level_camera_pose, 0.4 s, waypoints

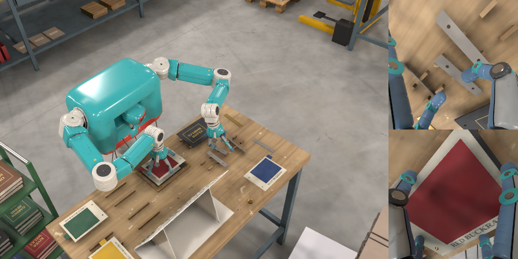R -216 1441 1214, 6 100 4, -71 1 70, 124, tips 0 -69 123, 82 0 119, 0 69 124, -78 0 121. L 61 1418 1314, 18 98 -7, -72 9 -69, 33, tips 0 23 111, 95 0 110, 0 -23 111, -95 0 110. Base. Camera 1494, -3 71 71, 100 4 0
R446860554506600504429501570124t500500500i500500500m500500500r500500500 L515854578518598493428509431033t500500500i500500500m500500500r500500500 B500500500

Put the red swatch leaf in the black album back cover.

R446862554506600504429501570109t500529502i496500502m500457501r502500501 L515854578518598493428509431034i501500499m500501500r499500499
